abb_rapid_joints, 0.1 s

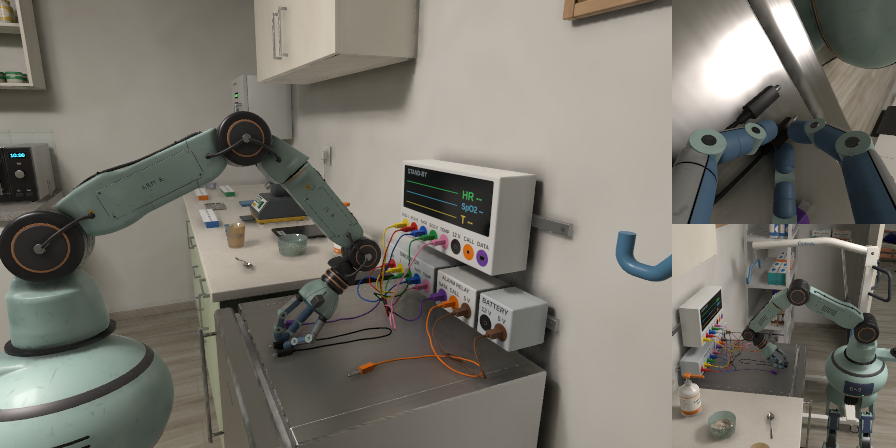R joints 91 58 84 5 84 -126, -41 -400 19, 1 72 -70, 87 34 36, 12, tips 0 -15 146, 11 6 146, -12 8 146. Torso joints 281. Base. Camera -850 -195 483, 90 -36 -24, -37 -93 0
MoveAbsJ [90.8,58.0,84.2,5.2,83.8,-126.4], vmax, fine, tool0;
g_MoveTo 12.1;
Set_thumb [0.0,-15.3,146.1];
Set_index [10.9,6.2,145.8];
Set_middle [-12.0,7.6,146.2];
Set_torso [281.2];
Set_base [0.0,0.0,0.0];

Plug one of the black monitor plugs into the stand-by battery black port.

MoveAbsJ [90.8,57.6,84.5,5.2,84.0,-126.4], vmax, fine, tool0;
g_MoveTo 0.0;
Set_thumb [0.0,-7.9,142.6];
Set_index [1.5,0.8,140.5];
Set_middle [-2.6,1.3,140.5];
